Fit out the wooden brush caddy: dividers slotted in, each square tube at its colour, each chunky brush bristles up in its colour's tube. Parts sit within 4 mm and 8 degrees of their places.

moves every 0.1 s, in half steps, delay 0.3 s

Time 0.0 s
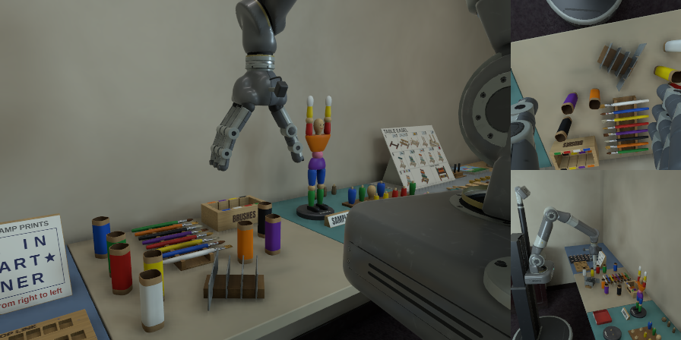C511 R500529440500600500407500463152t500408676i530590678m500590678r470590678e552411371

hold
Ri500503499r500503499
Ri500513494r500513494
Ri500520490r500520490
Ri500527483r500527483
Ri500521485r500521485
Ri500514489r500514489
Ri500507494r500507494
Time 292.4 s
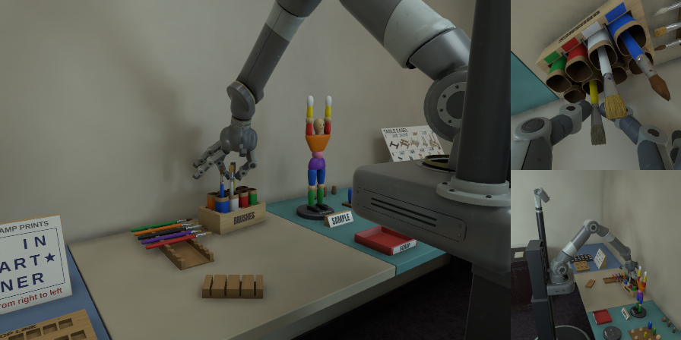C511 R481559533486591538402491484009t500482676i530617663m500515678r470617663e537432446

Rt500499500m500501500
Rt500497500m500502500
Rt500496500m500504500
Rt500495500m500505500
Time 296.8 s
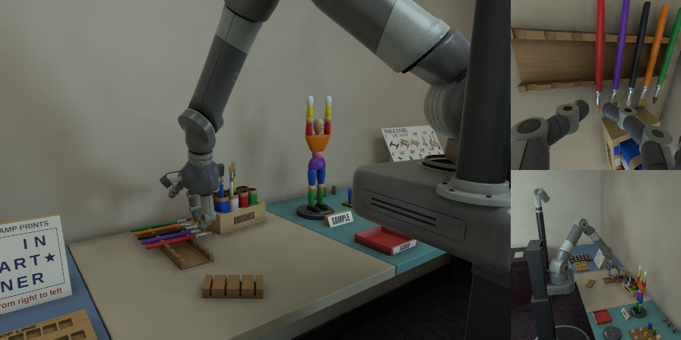C511 R461578481492595529449471581017t500478676i530624658m500519678r470625657e514438415

R495540518500498500500
R496536512
R496528509
R500516504
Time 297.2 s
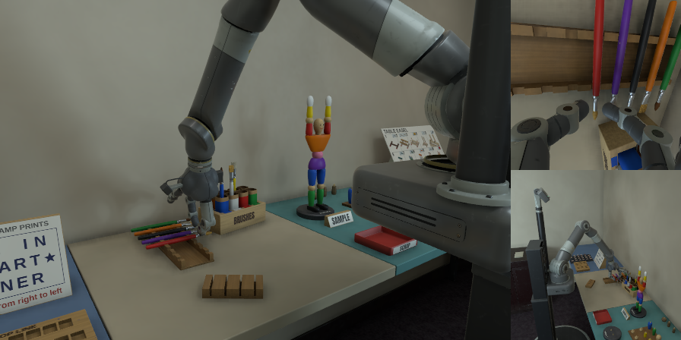C511 R460584484491595529446471579017t500478676i530625657m500519678r470625657e511443419

hold
hold
hold
Rt500503500m500497500
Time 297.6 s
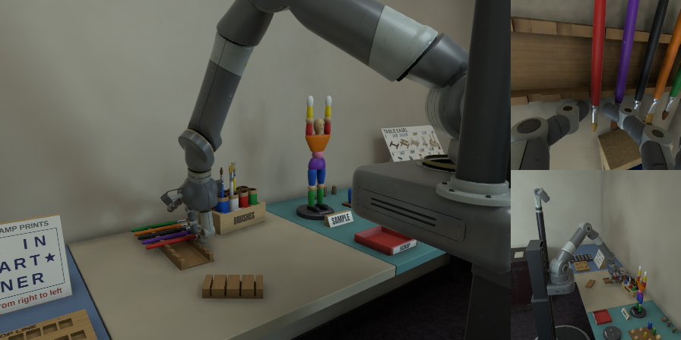C511 R459591486491595529446471579017t500478676i530625657m500519677r470625657e508448422

Rt500504500
Rt500504500m500496500
Rt500504500m500496500
Rt500504500
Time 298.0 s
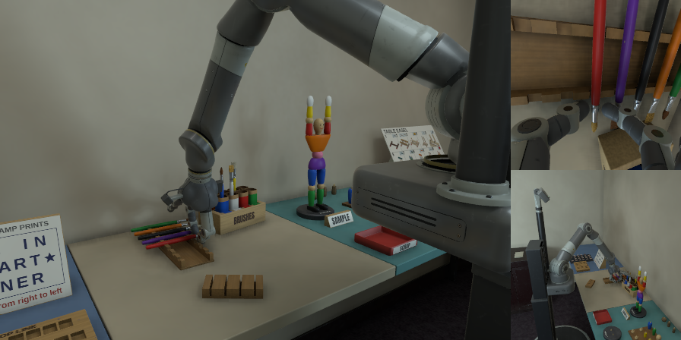C511 R459591486491595529446471579015t500480676i530625657m500518678r470625657e508447422

Rt500499500m500496500
Rt500501499i500499501m500499499r500499501
Ri500496503r500496503
Rt500503499i500495504m500499499r500495504
Rt500502500i500495504m500498500r500495504
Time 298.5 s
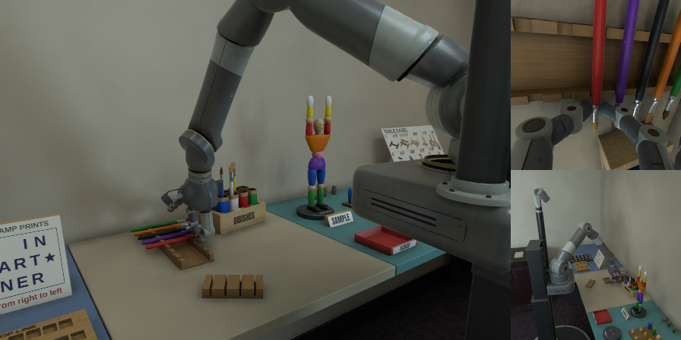C511 R459591486491595529446471579008t500483676i530625657m500514678r470625657e508447422

R500496500498500501500
R497484499496500500500i500498502r500498502
R497468499491498501500
R493452497488498500500i500499501r500499501
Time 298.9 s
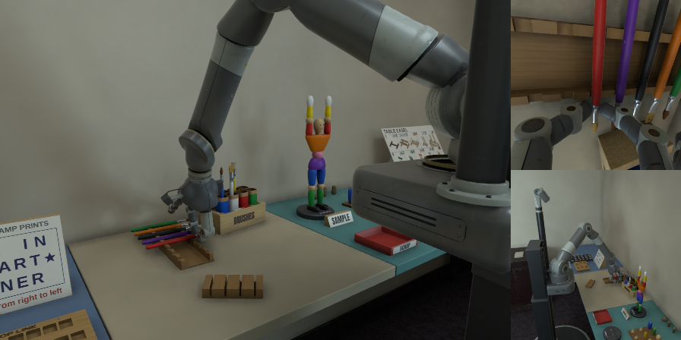C511 R459590486491595529446471579008t500483675i530620661m500514678r470620661e508447422

R492444498486498500500
R484440494482498502500
R479438490482498502500
R474440486481498500500
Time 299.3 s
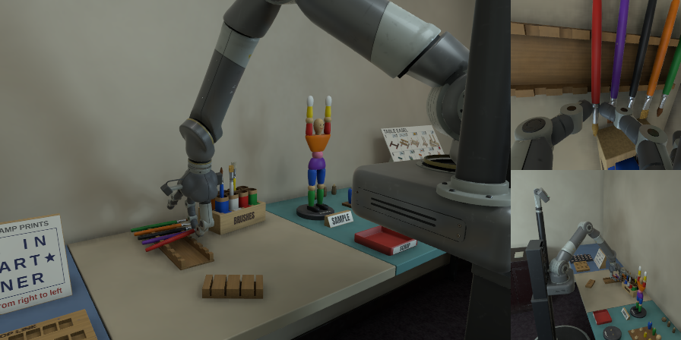C511 R458584486490597524445475580008t500483676i530618663m500514678r470618662e513443425

R472446482481498500500
R473456484484498501500
R478466488487500501500
R488482493
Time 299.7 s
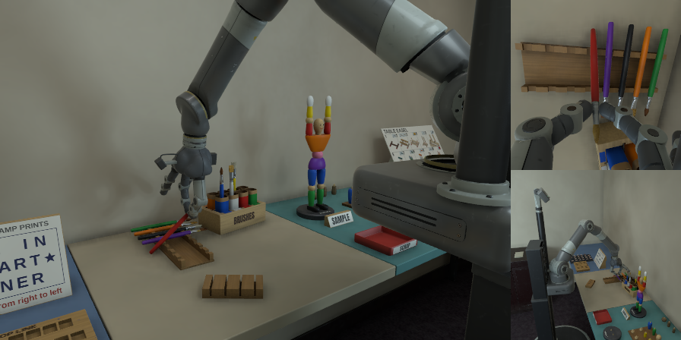C511 R455572484489599513444483581008t500483676i530618663m500514678r470618662e520437430

R496494498
hold
R500500500
Rt500502499i500499501m500496498r500499501
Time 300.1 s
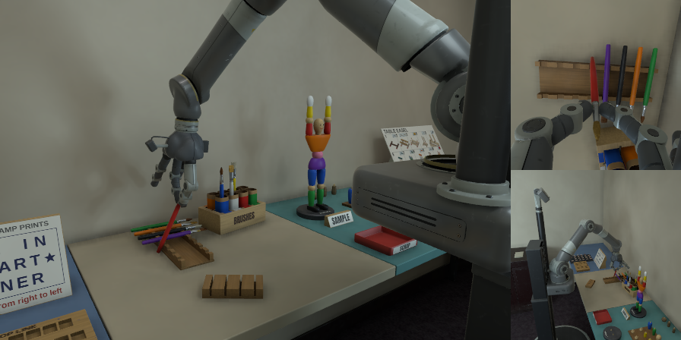C511 R449563480488599502444492582008t500483676i530618663m500514678r470618662e522436432

Rt500503499i500497502m500495498r500496503
R499500498r500495503
R487494491506500491500i500497502r500496503
R475488483513500480500i500495503r500496503
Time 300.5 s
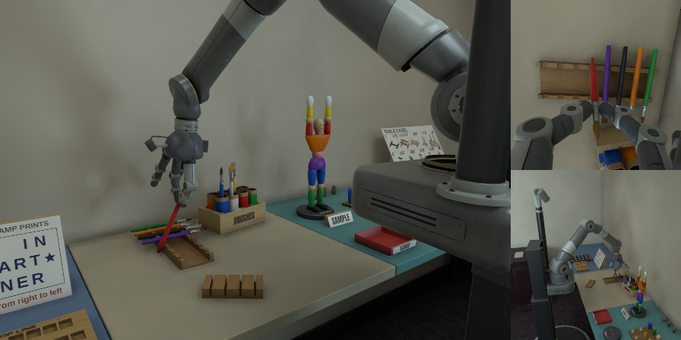C511 R449563480488599501444492582007t500483676i530618663m500514678r470618663e522436432

R462484474519498474500
R457482470521498470500
R457472470523500469500
R461458473522500472500
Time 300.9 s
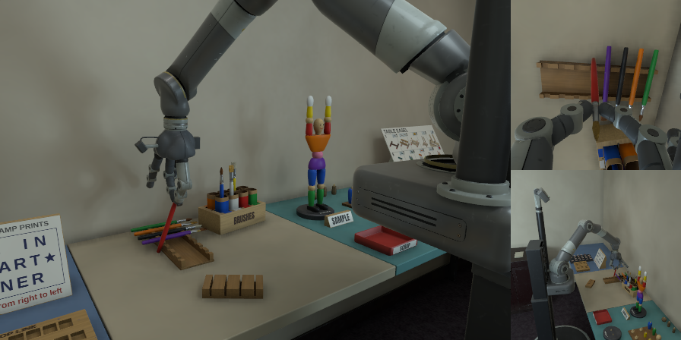C511 R446561478498600508443493582006t500484676i530612666m500513677r470612667e518438428

R476430485516496480500
R498402501508492490500
R520386520502488496500
R532384532501484497500
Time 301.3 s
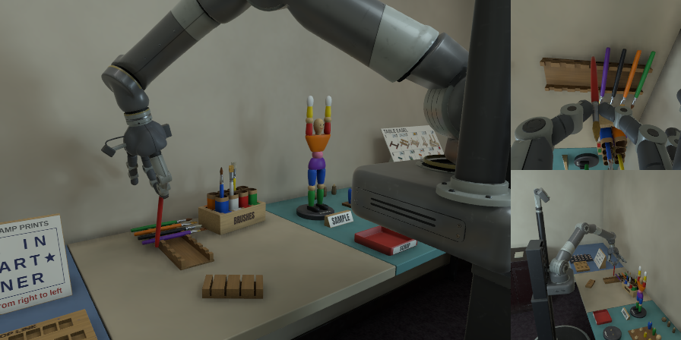C511 R438555472517596521441493581006t500484676i530611667m500513677r470611668e506448416

R540388543502482496500
R548394552502482496500
R557400559502480496500
R563408564502478496500
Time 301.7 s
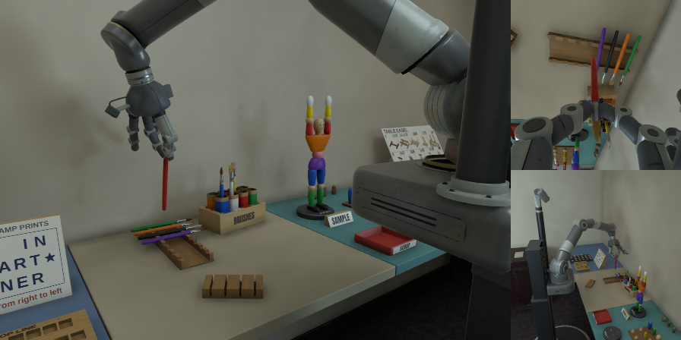C511 R442529477519594527432492573006t500484676i530610667m500513677r470611668e512440414

R569418570502478496500
R573426577503478498500
R577442584503478498500
R583458585505480497500
